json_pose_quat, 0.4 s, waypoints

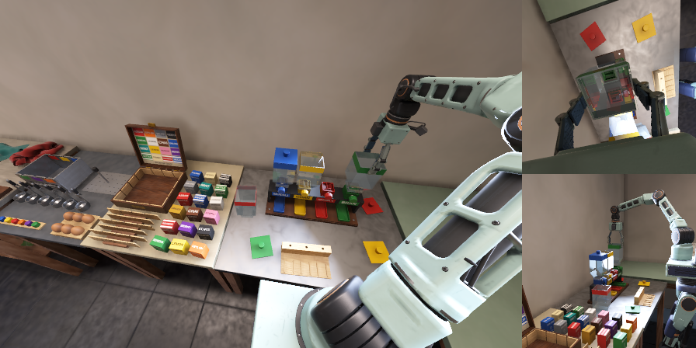R 562 -201 356, 0 0 -100, -100 0 0, 93. Base. Camera -1 147 830, 67 10 -74, 15 -99 0
{"arm": {"position": [0.562, -0.201, 0.356], "rotation": [0.001, -0.707, 0.707, -0.002], "gripper": 0.093}, "base": [0.000, 0.000, 0.000]}

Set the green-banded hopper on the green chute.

{"arm": {"position": [0.562, -0.201, 0.344], "rotation": [0.001, -0.708, 0.707, -0.003], "gripper": 0.088}}
